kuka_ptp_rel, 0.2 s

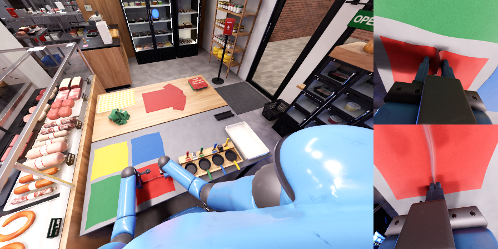R joints -30 10 70 0 -80 -58, 429 -13 13, 0 0 -100, 100 -3 0, 2. L joints -5 2 80 0 -82 93, 435 185 13, 0 0 -100, 100 -2 0, 33. Torso joints 816. Base. Camera 100 -28 938, 60 -23 -77, -36 -93 0

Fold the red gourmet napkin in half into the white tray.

R: GRIP(0.0)
L: PTP_REL {A1 -0.13, A2 -0.01, A3 0.00, A4 -0.17, A5 0.05, A6 0.18}
L: GRIP(26.7)
